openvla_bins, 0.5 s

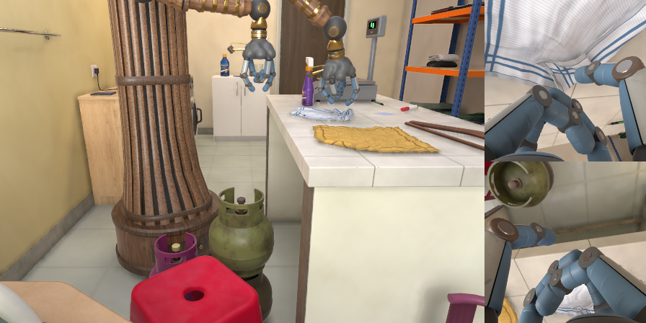R 64 -291 1300, 1 95 31, 81 -19 55, 42, tips 0 -29 175, -26 0 110, 0 32 179, 16 0 142. L 389 -242 1321, 22 81 55, -81 -16 56, 42, tips 0 30 175, -26 0 110, 0 -32 179, 17 0 142. Camera 1072, 0 -95 -31

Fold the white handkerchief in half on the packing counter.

128 128 128 128 128 128 55 128 128 128 128 128 128 128 128 128 128 128 128 130 154 131 131 114 118 55 128 128 128 128 128 128 128 128 128 128 128 128
